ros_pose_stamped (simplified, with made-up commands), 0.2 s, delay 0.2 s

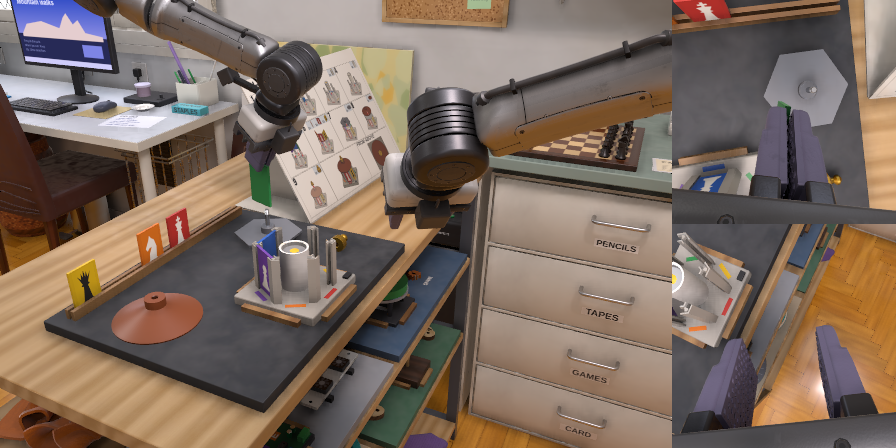R 302 -69 208, 50 46 -74, 68 -73 0, 44. L 367 265 189, 6 51 -85, 99 -13 0, 3. Base. Camera -287 -407 513, 71 56 -43, 61 -79 -2
right_pose: {position: {x: 0.3019, y: -0.0689, z: 0.2078}, orientation: {x: -0.868, y: -0.340, z: -0.338, w: 0.133}}
right_gripper: {position: 0.0437}
left_pose: {position: {x: 0.3668, y: 0.2649, z: 0.1892}, orientation: {x: -0.723, y: -0.636, z: -0.201, w: 0.179}}
left_gripper: {position: 0.0026}
base: {forward: 0.0000, left: 0.0000, turn_left: 0.000}

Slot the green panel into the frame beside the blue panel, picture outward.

right_pose: {position: {x: 0.3023, y: -0.0686, z: 0.2076}, orientation: {x: -0.867, y: -0.340, z: -0.338, w: 0.133}}
left_pose: {position: {x: 0.3533, y: 0.2267, z: 0.1958}, orientation: {x: -0.615, y: -0.741, z: -0.172, w: 0.207}}
left_gripper: {position: 0.0000}
base: {forward: 0.0000, left: 0.0001, turn_left: 0.000}
